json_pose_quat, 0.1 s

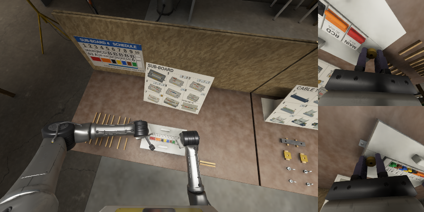R 289 -151 88, -1 0 -100, -42 91 1, 25. L 336 88 88, 1 -1 -100, -38 93 -2, 24. Base. Head 0 69. Camera 216 -1 891, 36 0 -93, 0 -100 0
{"right": {"position": [0.289, -0.151, 0.088], "rotation": [0.004, 0.214, -0.977, -0.003], "gripper": 0.025}, "left": {"position": [0.336, 0.088, 0.088], "rotation": [0.004, -0.192, 0.981, -0.007], "gripper": 0.024}, "base": [0.000, 0.000, 0.000], "head": [0.001, 1.202]}

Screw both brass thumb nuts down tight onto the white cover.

{"right": {"position": [0.290, -0.151, 0.088], "rotation": [0.003, 0.215, -0.977, -0.002], "gripper": 0.015}, "left": {"position": [0.333, 0.094, 0.088], "rotation": [0.001, -0.186, 0.983, -0.002], "gripper": 0.016}, "base": [0.000, 0.000, 0.001]}
